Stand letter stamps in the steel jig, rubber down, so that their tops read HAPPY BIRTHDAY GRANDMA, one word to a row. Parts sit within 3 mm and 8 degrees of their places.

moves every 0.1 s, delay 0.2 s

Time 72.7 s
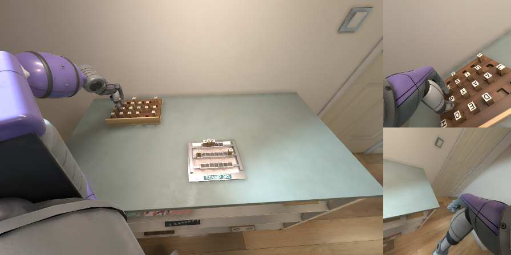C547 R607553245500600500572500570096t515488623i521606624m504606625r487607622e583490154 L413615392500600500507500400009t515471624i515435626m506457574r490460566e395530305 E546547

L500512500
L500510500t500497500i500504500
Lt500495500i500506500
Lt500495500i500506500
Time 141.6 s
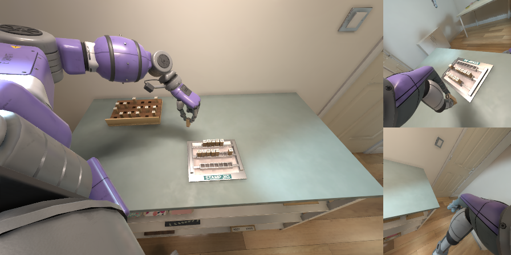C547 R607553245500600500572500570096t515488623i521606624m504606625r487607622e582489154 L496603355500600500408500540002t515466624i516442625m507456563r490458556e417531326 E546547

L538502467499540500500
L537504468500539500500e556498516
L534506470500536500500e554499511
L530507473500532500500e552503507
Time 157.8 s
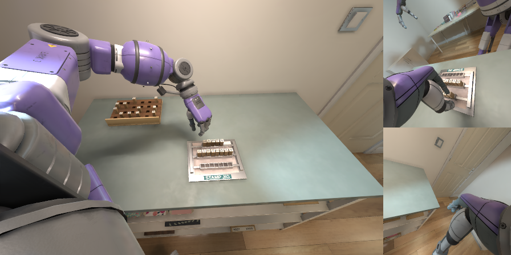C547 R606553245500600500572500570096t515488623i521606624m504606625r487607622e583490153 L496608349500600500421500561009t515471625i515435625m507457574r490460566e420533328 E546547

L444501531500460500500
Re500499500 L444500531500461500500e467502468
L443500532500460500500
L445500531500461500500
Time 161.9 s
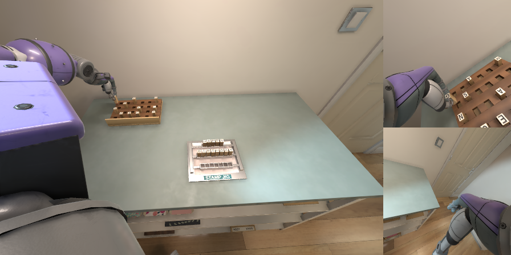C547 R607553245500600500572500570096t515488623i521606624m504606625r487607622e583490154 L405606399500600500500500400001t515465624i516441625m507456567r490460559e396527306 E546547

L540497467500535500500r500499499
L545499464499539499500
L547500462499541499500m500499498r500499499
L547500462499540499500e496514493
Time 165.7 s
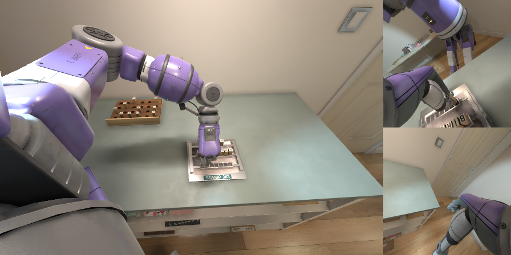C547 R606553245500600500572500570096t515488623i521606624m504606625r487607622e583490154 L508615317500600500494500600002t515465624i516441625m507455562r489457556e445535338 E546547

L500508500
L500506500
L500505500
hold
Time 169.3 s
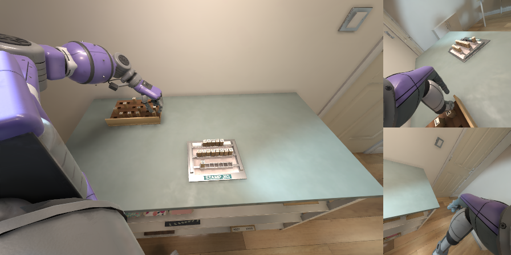C547 R606553245500600500572500570096t515488623i521606624m504606625r487607622e583490153 L454613382500600500400500500009t515471624i515435625m506457574r490460566e411534322 E546547

L496503505501497500500
hold
hold
hold
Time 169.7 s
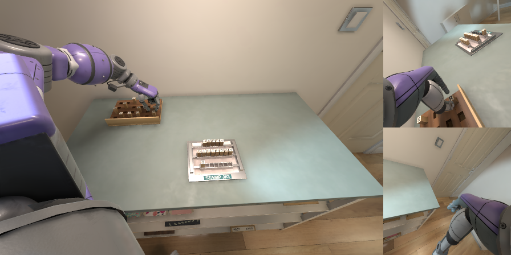C547 R606553245500600500572500570096t515488623i521606624m504606625r487607622e583490153 L451615385500600500400500493009t515471624i515435625m506457574r490460566e413534323 E546547

hold
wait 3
L502506500
L503511500
L502512500
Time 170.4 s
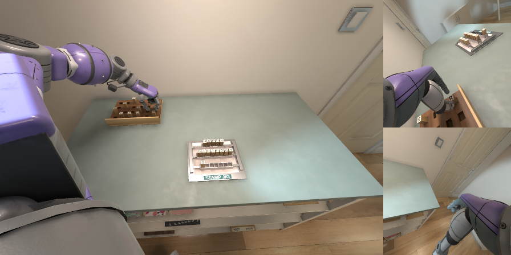C547 R606553245500600500572500570096t515488623i521606624m504606625r487607622e583490154 L452616385501600500400501493009t515471624i515435625m506457574r490460566e413535323 E546547

L501509500t500498500i500503500
L500505500t500495500i500505500
L500502500
Lt500496500i500505500
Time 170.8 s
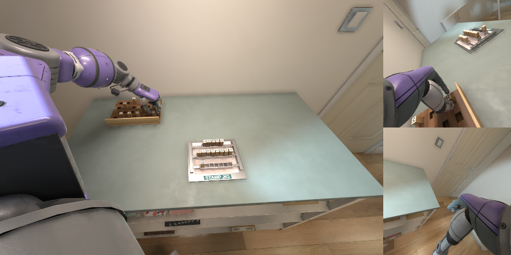C547 R606553245500600500572500570096t515488623i521606624m504606625r487607622e583490154 L452619385500600500400500493007t515469624i515437625m506457574r490460566e415536324 E546547

L500500500t500498499i500503499
Lt501494498i501507498m500500498r500500498
L500499500t501492497i501508497m500500497r500500497
L500492500m500500497
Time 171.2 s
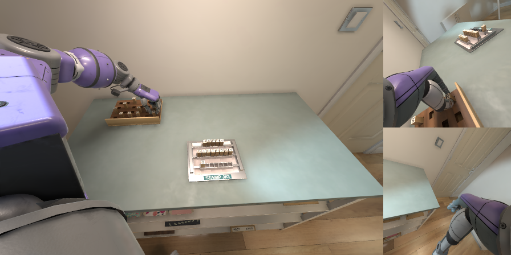C547 R606553245500600500572500570096t515488623i521606624m504606625r487607622e583490154 L452620385500600500400500493003t515466624i516441625m506457573r490460566e415536324 E546547

L500484500m500500497r500500497
L500475500m500500497r500500497
L501470499499499500500m500500497
L507474492499495500500m500500497r500500497
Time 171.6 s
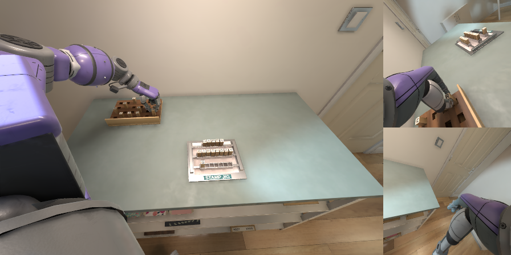C547 R606553245500600500572500570096t515488623i521606624m504606625r487607622e583490154 L452613385500600500400500493002t515466624i516441625m506457570r490459562e412534322 E546547

L515482483500489501500
L523489474500482501500m500500497r500499497
L530493467500477500500
L530496467500478499500m500500497r500499498
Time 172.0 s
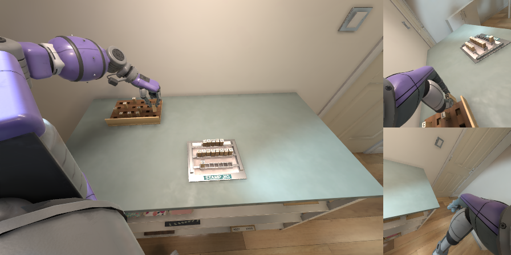C547 R606553245500600500572500570096t515488623i521606624m504606625r487607622e583490154 L458605378499600500403499477002t515466624i516441625m507456567r490459559e403531315 E546547

L527498470500480499500
L525499472499481499500m500499498r500499499
L525499473499482499500
L526500472499481499500e499504499
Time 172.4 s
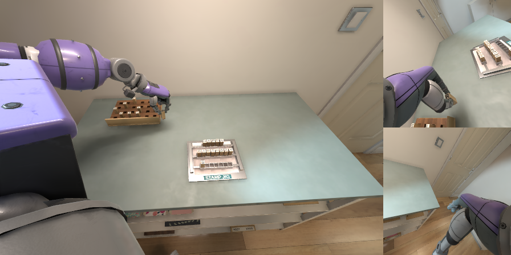C547 R606553245500600500572500570096t515488623i521606624m504606625r487607622e583490154 L470603365499600500414499449002t515466624i516441625m507456564r490458557e398526309 E546547

L525500472500481500500e500513501
L526500473500480500500e503516506
L532501467500476500500e514516518
L538501460500471500500e532511534
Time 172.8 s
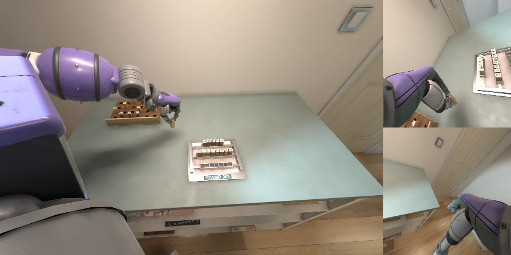C547 R607553245500600500572500570096t515488623i521606624m504606625r487607622e583490154 L481604353500600499432499427002t515466624i516441625m507455563r490457556e399530309 E546547

L542500456500468500500e553510550
L542502456500468499500e574508555
L539506458500470499500e586513549
L535507461499473499500e590513536
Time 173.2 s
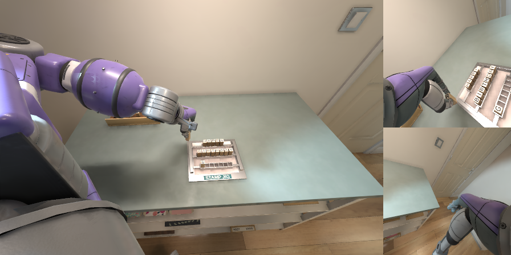C547 R606553245500600500572500570096t515488623i521606624m504606625r487607622e583490154 L496604337500600499465499406002t515466624i516441625m507455563r490457556e411533322 E546547

L526508470499479500500e576511520
L518505481501485502500
L511503488500491502500
L505502494500495501500
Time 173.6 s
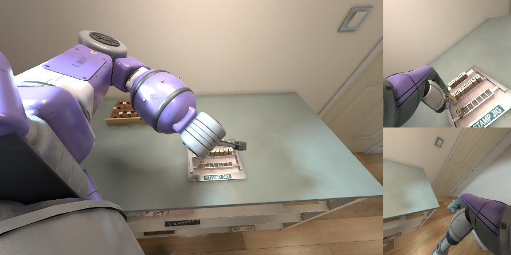C547 R606553245500600500572500570096t515488623i521606624m504606625r487607622e582490154 L510606321501600500502500400002t515466624i516441625m507455563r490457556e452539338 E546547

L501501498500498501500
hold
hold
hold
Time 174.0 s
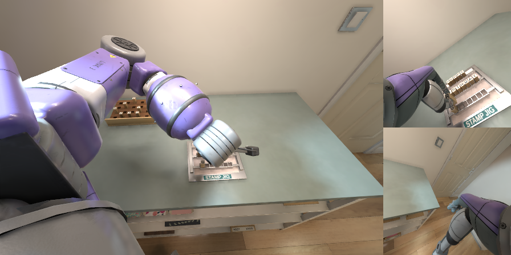C547 R606553245500600500572500570096t515488623i521606624m504606625r487607622e583490154 L512607319500600500506500400002t515466624i516441625m507455563r490457556e456540339 E546547

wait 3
L500503498
L500506497
L500511497
L500514498
L500515499
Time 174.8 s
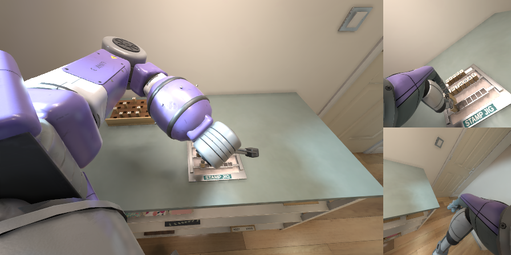C547 R606553245500600500572500570096t515488623i521606624m504606625r487607622e583490154 L512608319500600500506500400002t515466624i516441625m507455563r490457556e457541339 E546547

L500515500
L500513500
L500510500
L500509500
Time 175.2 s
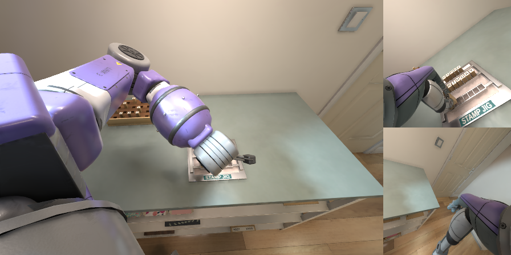C547 R606553245500600500572500570096t515488623i521606624m504606625r487607622e583490154 L512615319500600500506500400002t515466624i516441625m507455563r490457556e458545338 E546547

L500508500e503501500
L500506500
L500504500
L500503500
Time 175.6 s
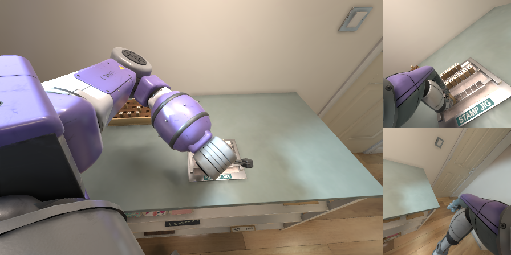C547 R606552245500600500572500570096t515488623i521606624m504606625r487607622e583490154 L512619318500600500506500400002t515466624i516441625m507455563r490457556e459546338 E546547

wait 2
Lt501495499i501505499
Lt500498500i500502500
Lt500501500i500499500
Lt500501500
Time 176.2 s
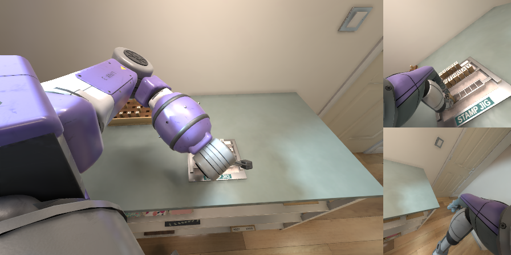C547 R606552245500600500572500570096t515488623i521606624m504606625r487607622e583490154 L512619318500600500506500400002t515466624i516441625m507455563r490457556e459547338 E546547

Lt500502500i500498500
Li500498500
hold
Li499498500m500500502r500501502
L500498500t500501500i499498500m500503504r500501505
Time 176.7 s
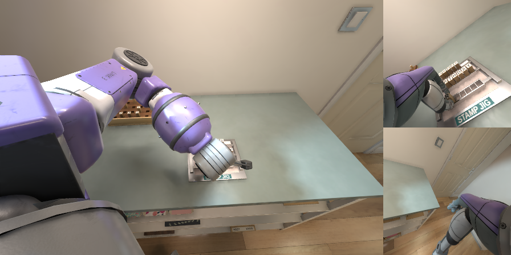C547 R606552245500600500572500570096t515488623i521606624m504606625r487607622e582490153 L512620318500600500506500400006t515468624i516439625m507455563r490457556e459547338 E546547

L500488500t500502500m500501507r500501505
L499477502i500499500m500500504r500501506
L492477508497502497500i500499500m500500503r500501505
L483482517494504494500m500500502
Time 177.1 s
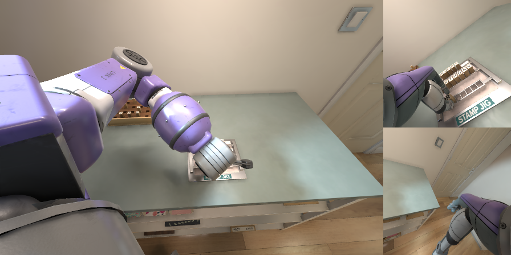C547 R606552245500600500572500570096t515488623i521606624m504606625r487607622e582490153 L512616318500600500506500400008t515470624i515436625m507457568r490459561e458545338 E546547

L474488527494504494500
L467492535497503496500m500500502r500500501
L461496539501500500500m499500502
L458498542505497504500m499500502
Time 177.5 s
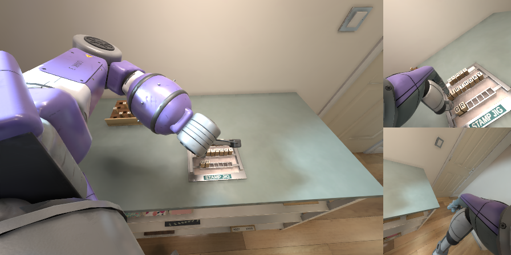C547 R606552245500600500572500570096t515488623i521606624m504606625r487607622e583490153 L504609327507600493501493400009t515470624i515435625m507457570r490460565e431537333 E546547

L457500544505496505500m500500502
L456500546504496505500
L456500545m500499502
L456500545501499501500
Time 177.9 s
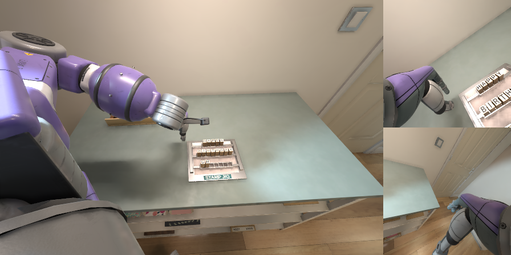C547 R606552245500600500572500570096t515488623i521606624m504606625r487607622e582490153 L485608346502600498505498400009t515470624i515435625m506458573r490460566e412534323 E546547

Re500499500 L457500544e475497476
L457500544501500500500e481500479
L456500545
L455500546
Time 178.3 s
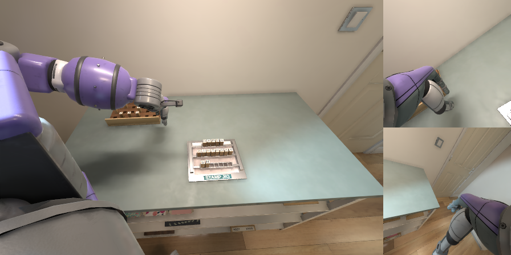C547 R606552245500600500572500570096t515488623i521606624m504606625r487607622e583490153 L468609363500600499506499400009t515470624i515435625m506457574r490460566e403532315 E546547

L456499545
L455500545
L456503545
L457506545
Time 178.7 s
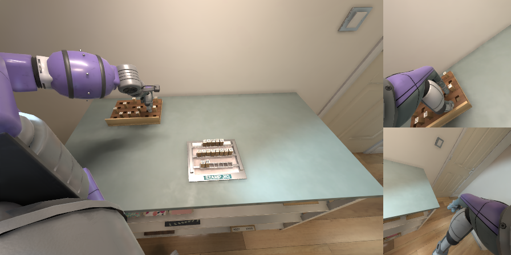C547 R606553245500600500572500570096t515488623i521606624m504606625r487607622e583490154 L447609385500600499506499400009t515470624i515435625m506457574r490460566e399531310 E546547

L461509541
L465511536
L474511527
L483508518
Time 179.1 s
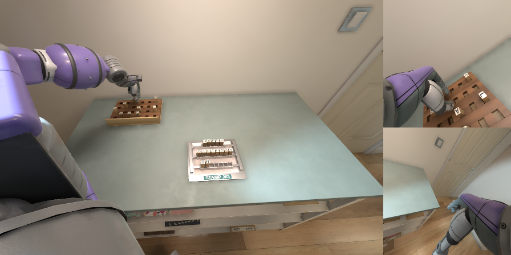C547 R606553245500600500572500570096t515488623i521606624m504606625r487607622e583490153 L428612404501600500506500400009t515470624i515435625m506457574r490460566e405532317 E546547

L491505510
L495503505
hold
hold
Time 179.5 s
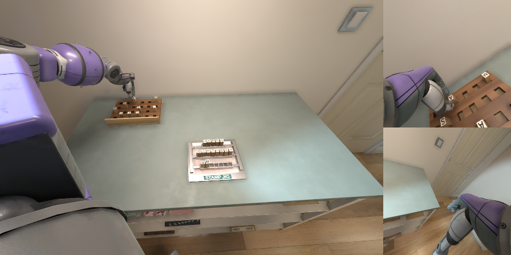C547 R606553245500600500572500570096t515488623i521606624m504606625r487607622e583490154 L422614411500600500506500400009t515470624i515435625m506457574r490460566e409534320 E546547

hold
hold
L500500500
hold
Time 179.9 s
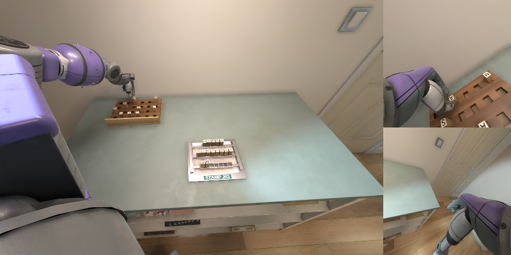C547 R606553245500600500572500570096t515488623i521606624m504606625r487607622e583490154 L421615411500600500506500400009t515470624i515435625m506457574r490460566e409534321 E546547

hold
L501506501500499500500
L501511502
L501512502
L500509501t500498500i500503500
L500506500t500496500i500505500
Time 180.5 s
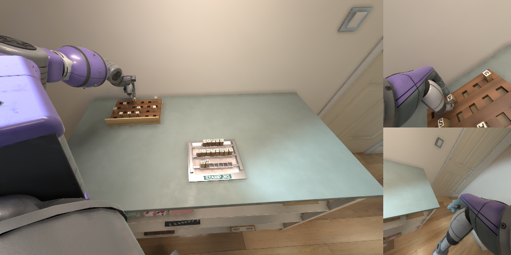C547 R606553245500600500572500570096t515488623i521606624m504606625r487607622e583490154 L421618411500600500507500400009t515470624i515435625m506457574r490460566e411535322 E546547

hold
Lt500497500i500505500
Lt500497500
Li501504499
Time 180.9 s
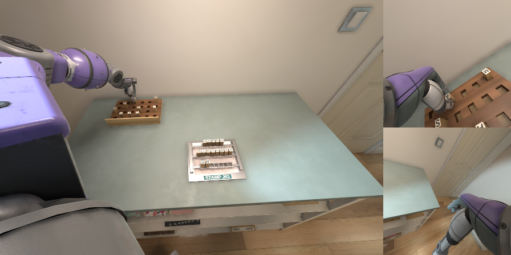C547 R606553245500600500572500570096t515488623i521606624m504606625r487607622e583490154 L422620411500600500507500400004t515467624i515440626m506457574r490460566e412535323 E546547

Lt501494498i501507497m500500497r500500497
Lt501493498i501508497
L500499500t501491497i501508497m500500497r500500497
L500492500i501508498m500500497r500500497
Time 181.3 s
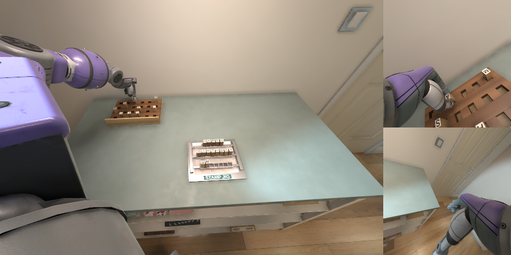C547 R606553245500600500572500570096t515488623i521606624m504606625r487607622e583490154 L422620411500600500507500400002t515467624i516442625m506456572r490460564e412535323 E546547

L500484500m500500497r500500497
L500475500m500500497r500500497
L501470499500501500500
L507473493500507500500m500500497r500499497
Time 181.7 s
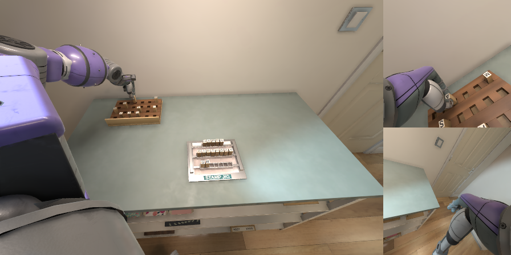C547 R606553245500600500572500570096t515488623i521606624m504606625r487607622e583490154 L422615411500600500507500400002t515466624i516441625m506456569r490460561e411534322 E546547

L515481485500514500500e484498484
Re500504499 L523488476500522500500e482501482
L531493469500530500500m500500497r500499498e481500481
L537496463499535499500e485499484
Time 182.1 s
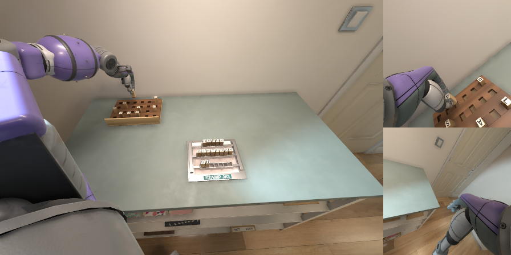C547 R606552245500600500572500570096t515488623i521606624m504606625r487607622e582490153 L427603405499600500487500401002t515466624i516441626m506456566r490459557e402531314 E546547

L541499459499539500500e489501487
L542501458499540500500m500499498r499499499e492504490
L542501457499541499500e496505495
L542500457499541499500e500504499
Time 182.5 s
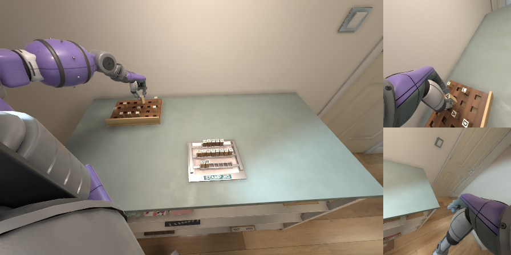C547 R606553245500600500572500570096t515488623i521606624m504606625r487607622e583490154 L444603389499600500437500422002t515466624i516441626m507456564r490458556e397532308 E546547

L543500457499541499500e504503504
L543501458499541499500e507503508
L544501457499541500500e511502514
L543501457499541500500
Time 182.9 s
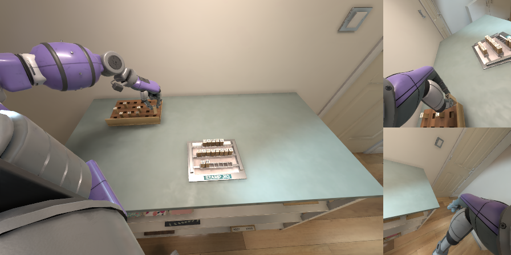C547 R606553245500600500572500570096t515488623i521606624m504606625r487607622e583490154 L462603371500600501404500472003t515466624i516441626m507455563r489457555e398534309 E546547

L543500457499541500500
L542500457499541500500
L543501457499541500500
L543501458499541500500
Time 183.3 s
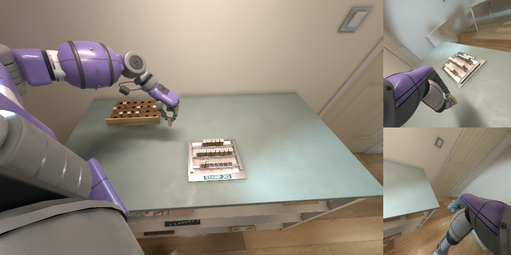C547 R606552245500600500572500570096t515488623i521606624m504606625r487607622e583490153 L478603355500600501403499525003t515466624i516441626m507455563r489457555e403533314 E546547

L543500457499541500500
L541502459499539500500e547493529
L541504458499540500500e555492528
L539505462500537500500e557497523
